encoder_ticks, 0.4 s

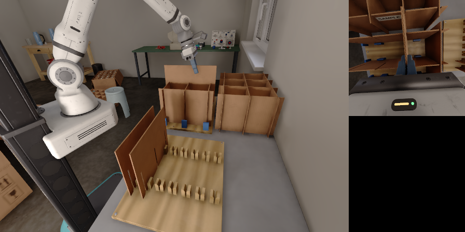R joints 30 26 104 -20 37 57, 529 -324 262, 10 -30 -95, -95 -32 0, 3. Torso joints 524. Base. Camera -224 -718 502, 69 51 -52, 56 -82 -6
2389,2343,3237,1817,2471,2691,3,524,0,0,2048

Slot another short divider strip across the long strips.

2389,2400,3261,1772,2397,2745,0,524,0,0,2048
